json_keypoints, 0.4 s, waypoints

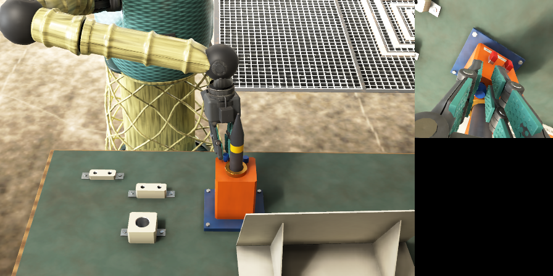R 753 67 167, 21 1 -98, -5 100 0, 16. Base. Camera 1971 -217 1201, -77 15 -62, 19 98 0
{"arm": {"points": [728.5, 65.5, 284.4, 754.2, 49.4, 166.9, 752.3, 85.0, 167.1]}, "base": [0.0, 0.0, 0.000]}

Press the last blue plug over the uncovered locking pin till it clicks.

{"arm": {"points": [729.2, 66.0, 268.7, 753.8, 57.4, 151.1, 752.8, 77.4, 151.1]}}
